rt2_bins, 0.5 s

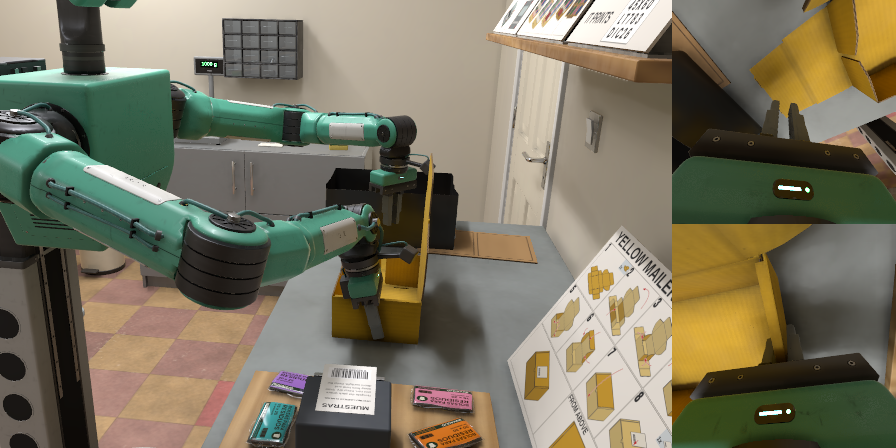R 611 -43 23, 26 1 -97, 1 -100 0, 9. L 607 327 119, -1 0 -100, -67 -74 0, 15. Base. Camera 672 -1046 565, -13 94 -32, 99 15 2

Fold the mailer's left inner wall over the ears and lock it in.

0 128 106 128 128 128 128 254 128 141 103 127 129 201 231 128 128 128
